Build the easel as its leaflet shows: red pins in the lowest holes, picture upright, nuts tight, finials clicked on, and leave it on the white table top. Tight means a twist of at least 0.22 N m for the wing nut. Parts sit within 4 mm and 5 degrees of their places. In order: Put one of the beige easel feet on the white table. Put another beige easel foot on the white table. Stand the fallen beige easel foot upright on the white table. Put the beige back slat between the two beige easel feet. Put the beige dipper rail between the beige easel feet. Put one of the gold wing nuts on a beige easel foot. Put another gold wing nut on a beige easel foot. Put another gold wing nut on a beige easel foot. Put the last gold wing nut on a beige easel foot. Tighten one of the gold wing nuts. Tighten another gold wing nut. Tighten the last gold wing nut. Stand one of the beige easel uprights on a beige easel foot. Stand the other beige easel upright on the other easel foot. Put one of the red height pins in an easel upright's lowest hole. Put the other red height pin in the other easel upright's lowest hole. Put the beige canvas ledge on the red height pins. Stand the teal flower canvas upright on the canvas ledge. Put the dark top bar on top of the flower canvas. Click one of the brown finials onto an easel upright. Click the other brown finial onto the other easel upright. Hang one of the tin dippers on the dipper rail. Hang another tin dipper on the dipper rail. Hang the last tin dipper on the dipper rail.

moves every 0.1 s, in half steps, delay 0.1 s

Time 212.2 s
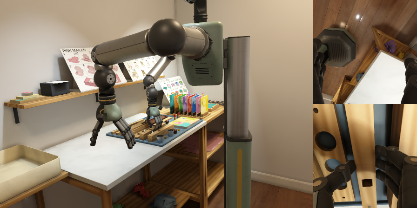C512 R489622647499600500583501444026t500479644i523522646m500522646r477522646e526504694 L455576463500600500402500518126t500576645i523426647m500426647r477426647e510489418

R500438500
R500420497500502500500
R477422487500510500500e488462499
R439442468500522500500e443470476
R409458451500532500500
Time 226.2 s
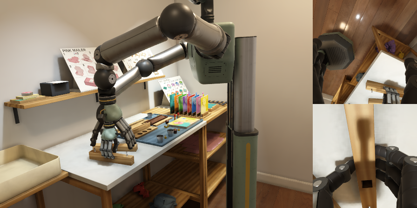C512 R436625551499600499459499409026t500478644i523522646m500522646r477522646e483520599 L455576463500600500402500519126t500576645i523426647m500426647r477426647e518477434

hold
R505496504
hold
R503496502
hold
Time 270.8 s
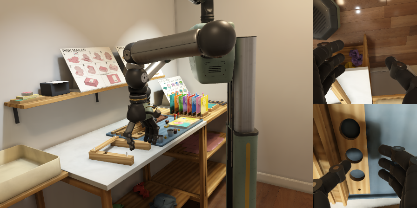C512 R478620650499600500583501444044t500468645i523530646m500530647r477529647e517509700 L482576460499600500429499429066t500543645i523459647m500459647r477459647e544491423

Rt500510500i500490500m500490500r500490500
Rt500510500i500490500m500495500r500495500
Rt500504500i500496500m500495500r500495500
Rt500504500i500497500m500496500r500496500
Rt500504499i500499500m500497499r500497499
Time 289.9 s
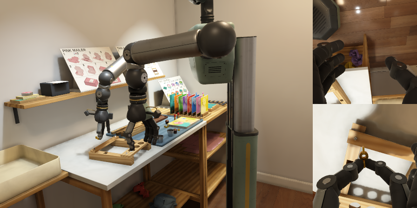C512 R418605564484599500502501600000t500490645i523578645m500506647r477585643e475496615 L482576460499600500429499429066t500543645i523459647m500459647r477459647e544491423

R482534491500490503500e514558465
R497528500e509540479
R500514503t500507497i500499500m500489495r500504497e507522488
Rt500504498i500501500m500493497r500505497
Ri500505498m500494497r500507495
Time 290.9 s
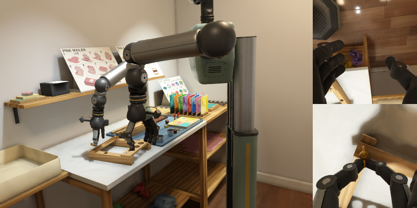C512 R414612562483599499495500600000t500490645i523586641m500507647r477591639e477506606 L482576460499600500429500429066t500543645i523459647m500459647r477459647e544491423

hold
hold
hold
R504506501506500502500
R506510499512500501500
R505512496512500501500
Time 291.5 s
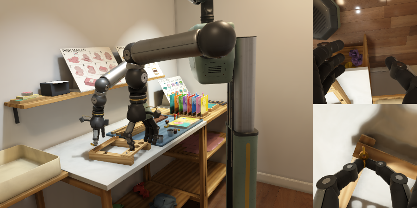C512 R414613562482598502495497600000t500490645i523587641m500507647r477594637e479508602 L482576460499600500429499429066t500543645i523459647m500459647r477459647e544491423

R506512499510500503500t500503499i500501499r500501499e522536451
R504512501
R506510505
R505504504
hold
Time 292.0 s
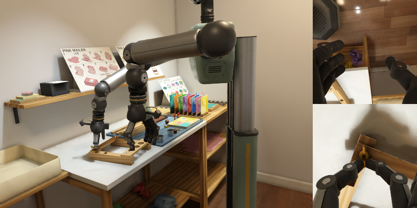C512 R414616561481598508495491600000t500490645i523588640m500507647r477592638e482513597 L482576460499600500429499429066t500543645i523459647m500459647r477459647e544491423

R505500504t500505498i500499501m500493497
Rt500506498i500497502m500491497r500502499
Rt500505498m500493497r500501499
Rt500501499i500500499m500498499r500501500
Rt500499500i500502499m500501500
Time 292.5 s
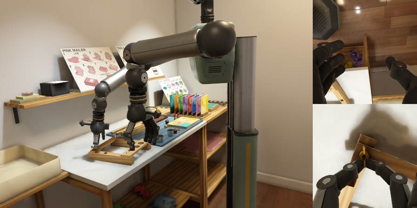C512 R414616561481598508495491600000t500490645i523586641m500507647r477592638e482513596 L482576460499600500429499429066t500543645i523459647m500459647r477459647e544491423

Rt500499500r500499501
Rt500499500m500501500
Rt500498500m500501500
Rt500496500m500503500
Rt500493500i500505497m500507500r500504497
Rt500495500i500509493r500507495
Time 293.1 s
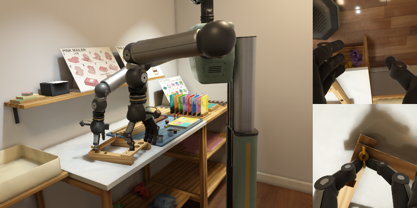C512 R414617562481598508495491600008t500486645i523589639m500511647r477592638e482513597 L482576460499600500429499429066t500543645i523459647m500459647r477459647e544491423

Ri500511492r500509493
Rt500499500i500509493r500507494
Ri500506495r500505496
R505494504r500503497
R505474504
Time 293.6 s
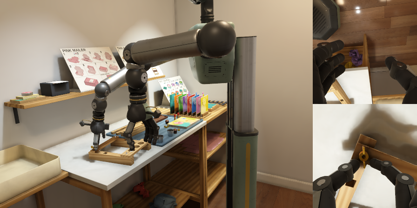C512 R414617562481598508495491600015t500483645i523601630m500515647r477600631e482513597 L482576460499600500429499429066t500543645i523459647m500459647r477459647e544491423

R512458511498506499500i500501499
R534464538496528499500
R553480566492548501500
R565492583487560500500
R569498588486566502500
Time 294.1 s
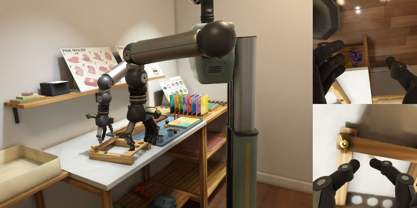C512 R424610574483598507526497596015t500483645i523602629m500515647r477602629e475505622 L482576460499600500429500429066t500543645i523459647m500459647r477459647e544491423

R571500585487566500500
R573500586487568500500
R573502586487568500500
R571504585488568499500
R570504586490568497500
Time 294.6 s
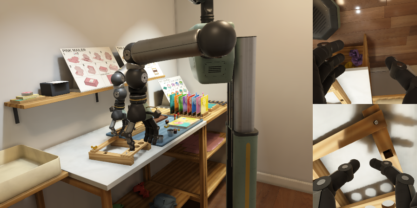C512 R443610597486599505579508561015t500483645i523602629m500515647r477602629e480509654 L482576460499600500429500429066t500543645i523459647m500459647r477459647e544491423

R568502585491568498500
R570502586491568498500
R571502585490568500500
R571504585491568498500
R570502583491566498500
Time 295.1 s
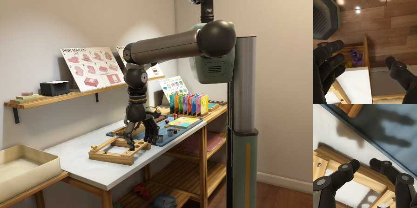C512 R462611620490599504599510500015t500483645i523602629m500515647r477602629e495512680 L482576460499600500429500429066t500543645i523459647m500459647r477459647e544491423

R570502586493568500500
R570504586494568498500
R570504583494568498500
R571502585494568498500
R571502585494568498500
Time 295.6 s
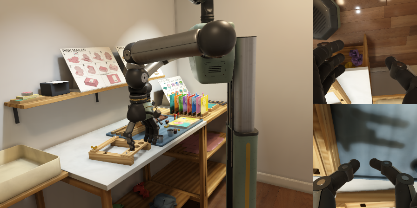C512 R478612641493600503583508445015t500483645i523602629m500515647r477602629e512511697 L482576460499600500429500429066t500543645i523459647m500459647r477459647e544491423

R571502585495568496500
R570502583495568496500
R568502582495568496500
R566504581497564498500
R563508573497558498500
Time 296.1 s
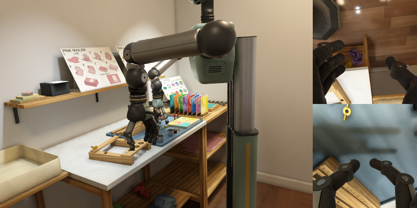C512 R499613666498600501527502404015t500483645i523602629m500515647r477602629e544503712 L482576460499600500429499429066t500543645i523459647m500459647r477459647e544491423

R552520560497548498500
R539530548498538499500
R522532527500522497500
R510526510501508498500
R502514501
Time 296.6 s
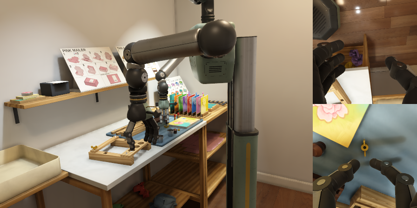C512 R507620676500600500498500400015t500483645i523602629m500515647r477602629e553500713 L482576460499600500429499429066t500543645i523459647m500459647r477459647e543491423

R503504500
hold
hold
hold
hold
R500500497
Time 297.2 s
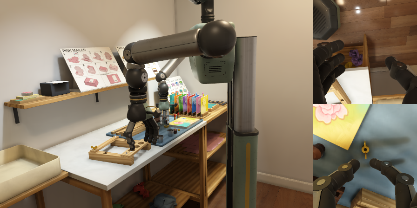C512 R508621676500600501498501400015t500483645i523602629m500515647r477602629e552501713 L482576460499600500429499429066t500543645i523459647m500459647r477459647e543491423

R498500496
hold
hold
hold
R503518500499506502500t500501500m500499500
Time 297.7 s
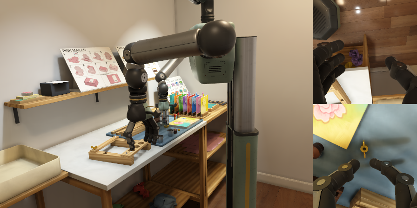C512 R507621676500600501498501400015t500483645i523602629m500515647r477602629e551501713 L482576460499600500429499429066t500543645i523459647m500459647r477459647e543491423

R503538500499510502500
R504540501
R503530500t500501500
R502514501
hold
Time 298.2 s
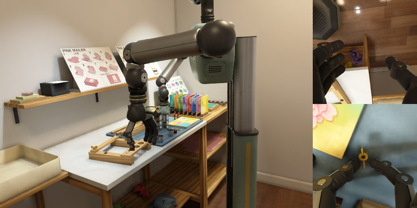C512 R507629676499600500494500400013t500484645i523602629m500514647r477602629e548505712 L482576460499600500429499429066t500543645i523459647m500459647r477459647e543491423

hold
hold
Rt500502500m500498500
Rt500505500m500495500
Rm500495500
R501500498t500505500m500494500
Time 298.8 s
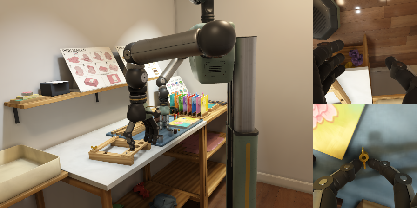C512 R507629676499600500494500400006t500487645i523602629m500511647r477602629e548505712 L482576460499600500429499429066t500543645i523459647m500459647r477459647e543491423

Rt500505500m500494500
Rt500503500m500494500
Rt500502499i500499501m500495498r500499501
Rt500505497i500495504m500491495r500495504
Rt500508496i500494505m500488493r500494505
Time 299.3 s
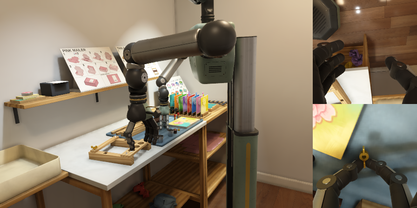C512 R507629676499600500494500400000t500489645i523602630m500507647r477602630e548505712 L482576460499600500429499429066t500543645i523459647m500459647r477459647e543491423

Ri500494505r500494505
R502494501t500509496i500494505m500488494r500494505
R503474500i500493505m500488495r500493505
R501452498t500508497i500493505r500493505
R493432492500496500500i500493504r500493504
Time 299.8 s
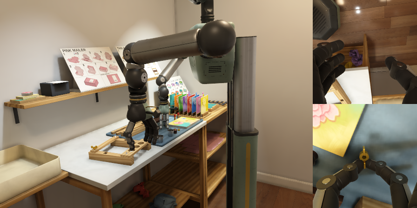C512 R507624676499600500494500400000t500491644i523591638m500507646r477591638e551502713 L482576460499600500429499429066t500543645i523459647m500459647r477459647e543491423

R480426480498488499500i500493504r500493504
R452446454498468499500i500493504r500493504
R423472429500450500500i500493504r500493504
R407484414500442500500e385536470
R406486413503442500500e378530459
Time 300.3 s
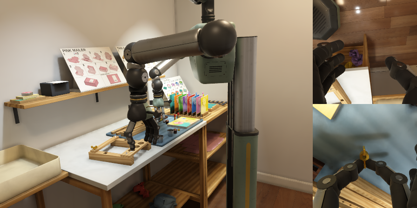C512 R492612661499600499527499404000t500491644i523581644m500507647r477581644e537505710 L482576460499600500429499429066t500543645i523459647m500459647r477459647e543491423

R407484414503442500500
R411484412500442500500
R413484413500442500500
R413486413500442500500e396498428
R410484414499442502500e399484421
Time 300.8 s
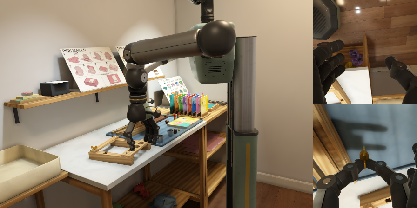C512 R470609640500600500570500429000t500491644i523580645m500507647r477580645e513510697 L482576460499600500429499429066t500543645i523459647m500459647r477459647e544491423

R408484417500442503500e409482415
R410486416502442501500e418492407
R413486416500442500500e425496400
R415486417500444500500e433490396
R421492425499448502500
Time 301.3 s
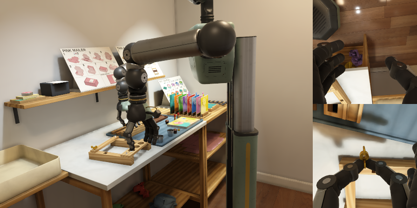C512 R442605614500600500598500482000t500491644i523580645m500507647r477580645e485506667 L482576460499600500429499429066t500543645i523459647m500459647r477459647e544491423

R438512443499460502500
R461532462499474502500
R481534483499486502500
R495528496500494503500
R502516501
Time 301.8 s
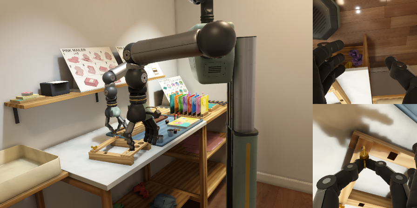C512 R431611604500600500600500505000t500491644i523580645m500507647r477580645e479509652 L482576460499600500429499429066t500543645i523459647m500459647r477459647e544491423

hold
hold
hold
hold
R502498504
R504498505
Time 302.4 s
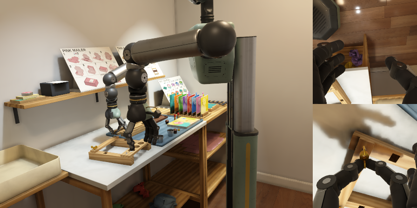C512 R431612604499600500600501505000t500491644i523580645m500507647r477580645e479509652 L482576460499600500429500429066t500543645i523459647m500459647r477459647e544491423

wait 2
R503498502
hold
R503498502500500497500
R502504501500500493500
R497510500501500488500
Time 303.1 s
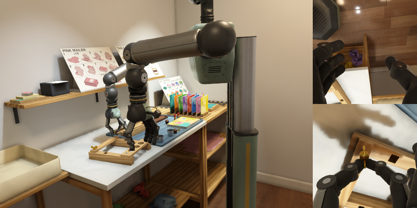C512 R432612605500600500600500505000t500491644i523580645m500507647r477580645e480509652 L482576460499600500429499429066t500543645i523459647m500459647r477459647e544491423

R498512499500500487500
R500512500500500490500
R502514501
R503510502500500497500
R503504502
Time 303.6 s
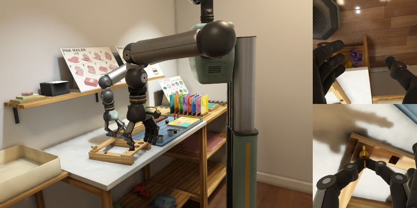C512 R431616604509600500600491504000t500491644i523580645m500507647r477580645e478512644 L482576460499600500429500429066t500543645i523459647m500459647r477459647e544491423

R503500502
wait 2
Rt500504498m500494497
Rt500499500m500499500
Rm500501500
hold
Rt500499500m500501500
Rt500499500m500501500
Rt500495500i500501499m500505500r500501499
Rt500492500i500512493m500508500r500512493
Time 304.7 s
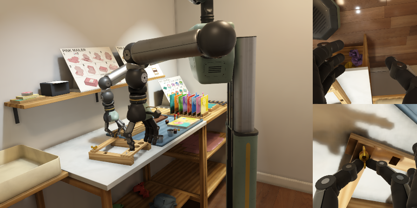C512 R431617604510600500599490505003t500488645i523580645m500509647r477580645e478512643 L482576460499600500429500429066t500543645i523459647m500459647r477459647e544491423

Ri500514492m500506500r500514492
R502498501t500497500i500513491r500513491
Ri500511492r500511492
Ri500509493r500509492
R503486502i500507495r500507494
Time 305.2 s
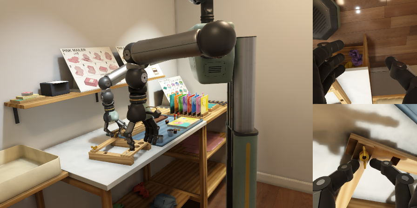C512 R431617604510600500599490505016t500482645i523596635m500515647r477595635e478512643 L482576460499600500429499429066t500543645i523459647m500459647r477459647e544491423

R505464504e494468505
R525458514502500501500e502460534
R563472530503502502500i500501499e512462567
R595488547503504502500e522472587
R609498555504504501500e532486587
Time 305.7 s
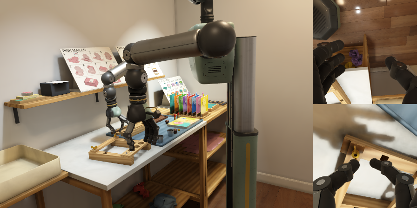C512 R440610608508600502600492504016t500482645i523602630m500515647r477602629e480503658 L482576460499600500429500429066t500543645i523459647m500459647r477459647e544491423

R613504556506504502500
R614504555506504502500
R614504555506504502500
R612504555506504502500
R612504555504504501500
